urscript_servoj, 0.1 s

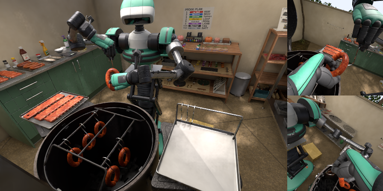R joints 101 30 -70 82 129 -94 -34, 399 -24 1314, -20 -3 -98, -19 98 1, 0, tips 14 42 124, 16 53 126, 6 45 66, -10 41 59, -21 41 54. L joints 67 29 -47 72 121 -88 -3, 462 37 1215, -69 -42 -59, -49 87 -6, 19, tips 15 -28 124, 24 -61 125, 7 -63 125, -10 -43 56, -22 -42 51. Torso joints 377. Base. Camera 1045 394 1566, -77 -30 -56, -32 95 -6
servoj([1.7568, 0.5170, -1.2143, 1.4270, 2.2456, -1.6358, -0.5870]) # right
rq_move(255) # right
set_thumb([0.014, 0.042, 0.124]) # right
set_index([0.016, 0.053, 0.126]) # right
set_middle([0.006, 0.045, 0.066]) # right
set_ring([-0.010, 0.041, 0.059]) # right
set_little([-0.021, 0.041, 0.054]) # right
servoj([1.1742, 0.5102, -0.8220, 1.2600, 2.1035, -1.5336, -0.0527]) # left
rq_move(205) # left
set_thumb([0.015, -0.028, 0.124]) # left
set_index([0.024, -0.061, 0.125]) # left
set_middle([0.007, -0.063, 0.125]) # left
set_ring([-0.010, -0.043, 0.056]) # left
set_little([-0.022, -0.042, 0.051]) # left
set_torso([0.377])
set_base([0.000, 0.000, 0.0000])

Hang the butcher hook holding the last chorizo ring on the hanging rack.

servoj([1.7571, 0.5167, -1.2143, 1.4276, 2.2455, -1.6354, -0.5861]) # right
set_thumb([0.016, 0.049, 0.122]) # right
set_index([0.017, 0.047, 0.123]) # right
set_middle([0.006, 0.044, 0.066]) # right
servoj([1.1432, 0.5321, -0.8218, 1.3683, 2.0968, -1.4912, 0.0098]) # left
rq_move(245) # left
set_thumb([0.017, -0.044, 0.120]) # left
set_index([0.023, -0.052, 0.122]) # left
set_middle([0.005, -0.055, 0.122]) # left
set_little([-0.021, -0.042, 0.052]) # left
set_base([0.000, 0.000, -0.0004])
